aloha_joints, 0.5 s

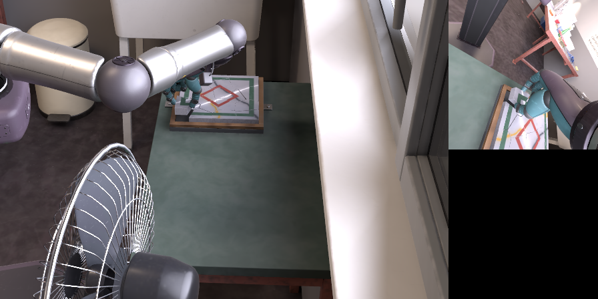R joints 38 91 81 79 -50 87 -119, 505 94 63, 8 19 -98, -89 46 2, 18, tips 16 24 124, 16 70 125, 7 45 63, -10 43 56, -22 41 51. Torso joints 693. Base. Camera 235 -1382 1052, 20 77 -60, 97 -24 1
[0.658, 1.585, 1.411, 1.387, -0.871, 1.516, -2.078, 0.19, 0.016, 0.024, 0.124, 0.016, 0.070, 0.125, 0.007, 0.045, 0.063, -0.010, 0.043, 0.056, -0.022, 0.041, 0.051, 0.693, 0.000, 0.000, 0.000]

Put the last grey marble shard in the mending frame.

[0.652, 1.593, 1.401, 1.378, -0.877, 1.520, -2.098, 0.03, 0.017, 0.040, 0.120, 0.017, 0.054, 0.121, 0.007, 0.044, 0.063, -0.010, 0.043, 0.056, -0.021, 0.041, 0.051, 0.694, 0.000, 0.000, 0.000]
